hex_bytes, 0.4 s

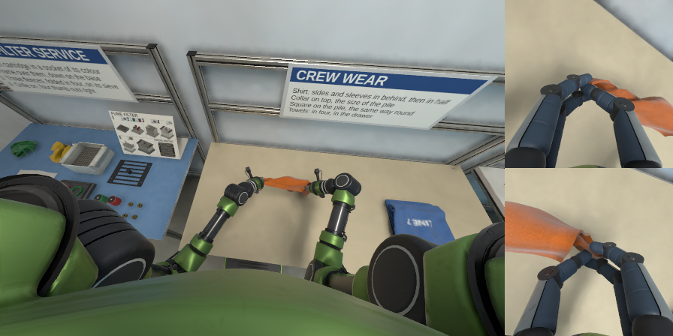R 310 800 351, 8 89 45, 97 -18 17, 0, tips 0 -4 144, 12 10 146, -12 -2 143. L 17 797 381, 6 82 57, 94 -23 23, 0, tips 0 -4 142, 12 -4 147, -12 4 142. Base. Head 6 60. Camera 1828, 0 87 50, 100 0 0

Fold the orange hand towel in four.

52970A98687F69A88FFFF80080080080080080080080080051B6D99208866D0857FFF800800800800800800800800800800800800800800
